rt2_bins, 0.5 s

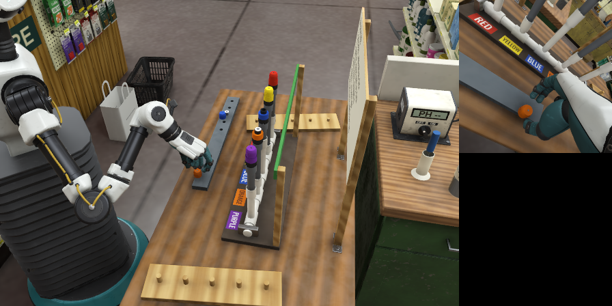R 427 -412 59, 0 0 -100, 73 -68 0, 40, tips 15 19 124, 24 74 125, 7 74 125, -10 41 66, -21 39 60. Base. Camera 89 -1279 906, 35 67 -65, 87 -49 -3

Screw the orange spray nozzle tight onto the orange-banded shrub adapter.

0 128 127 118 128 128 128 172 128 132 128 128 125 128 128 125 128 128 128 128 128 128 128 128 128 128
